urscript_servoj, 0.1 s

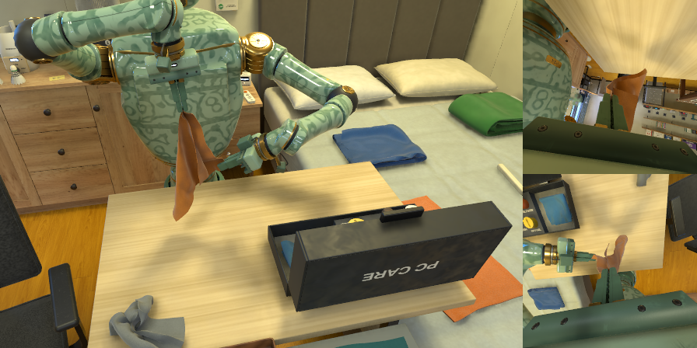R joints 131 15 -87 89 -99 117 -147, 438 -11 387, 1 9 -100, 8 -99 -9, 2. L joints 74 49 -69 107 -76 80 -90, 412 80 188, -34 -78 -52, 92 -39 -1, 2. Torso joints 272. Base. Camera 1301 -11 811, -79 17 -59, 21 98 0
servoj([2.2854, 0.2693, -1.5262, 1.5574, -1.7275, 2.0500, -2.5594]) # right
rq_move(251) # right
servoj([1.2833, 0.8523, -1.2006, 1.8650, -1.3345, 1.3905, -1.5764]) # left
rq_move(251) # left
set_torso([0.272])
set_base([0.000, 0.000, 0.0000])

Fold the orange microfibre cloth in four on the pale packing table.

servoj([2.2697, 0.3161, -1.5299, 1.5873, -1.7357, 2.0424, -2.4690]) # right
rq_move(255) # right
servoj([1.3589, 0.8685, -1.2198, 1.9048, -1.4201, 1.3909, -1.4498]) # left
rq_move(254) # left
set_base([0.000, 0.000, 0.0004])
